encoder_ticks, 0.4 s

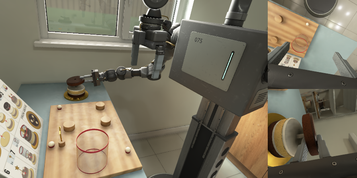R joints -26 33 38 84 -15 9 128, 395 -722 125, 94 -29 -18, 17 -5 98, 24. L joints 149 -9 -119 106 -33 45 -146, 383 -53 449, 0 0 -100, 0 100 0, 110. Torso joints 833. Base. Camera 695 352 615, -52 -74 -43, -84 52 12
1747,2427,2483,3009,1872,2145,3506,24,3741,1942,692,3250,1670,2565,381,110,833,0,0,2048

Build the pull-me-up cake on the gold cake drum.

1763,2415,2469,2973,1883,2177,3483,23,3741,1943,692,3251,1670,2565,382,110,833,0,0,2048
